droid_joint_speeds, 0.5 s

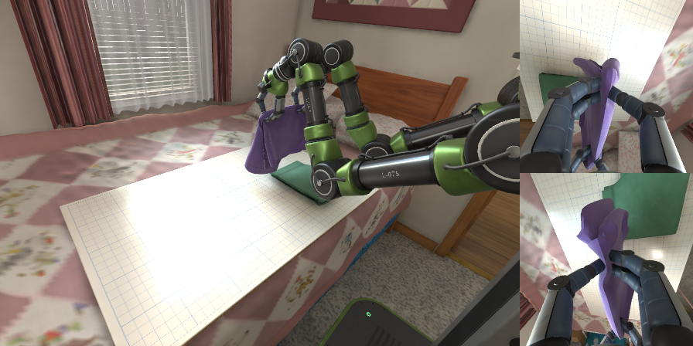R joints -17 45 104 -17 -100 -168, 674 -85 331, 18 0 -98, -98 10 -18, 0, tips 0 -7 141, 12 9 144, -12 9 145. L joints -16 45 103 -15 -99 -169, 679 91 331, 18 0 -98, 98 8 18, 0, tips 0 6 141, 12 -9 145, -12 -9 144. Torso joints 472. Base. Camera 141 707 614, 56 -64 -53, -71 -70 9

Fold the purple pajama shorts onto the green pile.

[-0.01, 0.00, 0.00, -0.01, 0.00, 0.00, 1.00, 0.000, 0.000, 0.000, 0.000, 0.000, 0.000, 0.000, 0.000, 0.000, 0.01, 0.00, 0.01, 0.01, 0.00, 0.00, 1.00, 0.000, 0.000, 0.000, 0.000, 0.000, 0.000, 0.000, 0.000, 0.000, 0.000, -0.002, -0.237, 0.005]
